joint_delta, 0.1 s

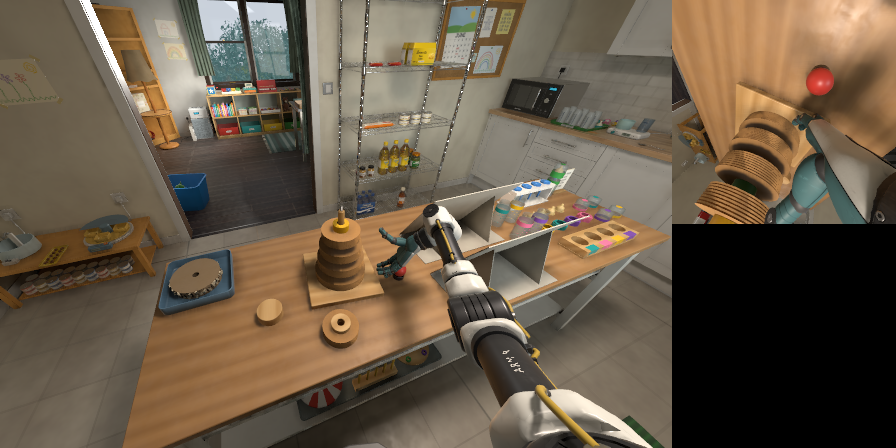R joints 44 34 50 73 -90 99, 598 -368 152, 45 89 -6, -1 -6 -100, 96, tips 15 -36 107, 21 130 108, 4 130 108, -13 130 105, -31 125 84. Torso joints 389. Base. Head -20 36. Camera 82 -36 706, 75 -28 -60, -34 -94 0

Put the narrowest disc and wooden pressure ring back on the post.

R478499547491474406500t500501501i500500500m500499501r500500500l500500500
